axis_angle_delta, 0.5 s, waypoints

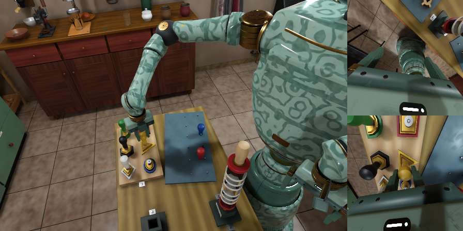R 450 -430 101, 0 0 -100, -98 20 0, 33. L 282 157 220, 4 0 -100, 0 -100 0, 110. Base. Camera 687 140 810, -42 -58 -70, -78 63 -6

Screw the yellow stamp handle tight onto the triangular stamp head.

right position: -0.1 -0.1 -0.1; rotation: 0.18 0.13 -0.97 0.3; gripper: 4.6
left position: 0.0 0.0 0.0; rotation: 0.74 -0.67 -0.04 0.3
base: 0.0 -0.1 0.0
